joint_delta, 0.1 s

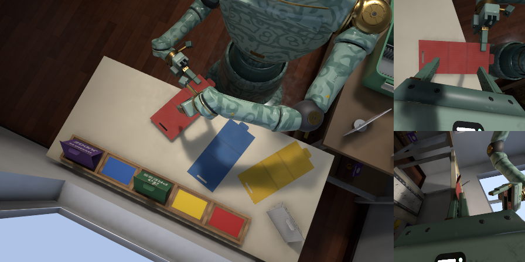R joints -12 2 21 111 134 -106 30, 341 -170 11, 37 93 0, -2 1 100, 1. L joints 85 -1 -73 79 117 -101 -15, 455 -141 119, -21 -39 -90, -85 52 -3, 90. Torso joints 226. Base. Camera 750 9 1062, -21 -9 -97, -41 91 0

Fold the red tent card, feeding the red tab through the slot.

R495494512558515489491499 L582534504584565468607500
